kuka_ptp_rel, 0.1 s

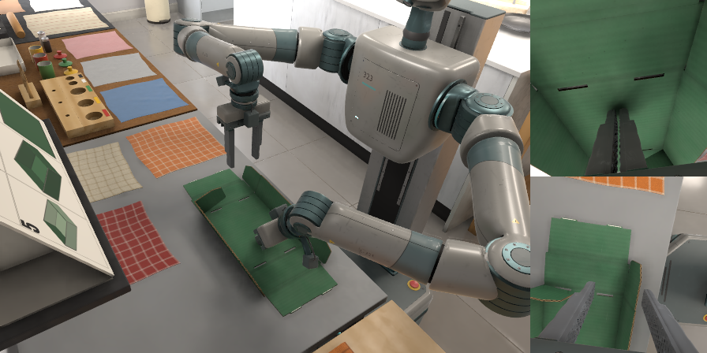R joints 94 38 -81 125 99 -97 1, 473 -148 887, 1 0 -100, -100 6 -1, 66. L joints 84 42 -91 111 101 -55 -30, 553 51 799, -3 -58 -81, 100 -5 0, 4. Torso joints 551. Base. Camera 981 570 1549, -49 -60 -64, -79 61 4

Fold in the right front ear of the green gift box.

R: PTP_REL {A1 0.41, A2 0.42, A3 -0.37, A4 2.88, A5 0.48, A6 0.80, A7 2.42}
L: GRIP(7.2)
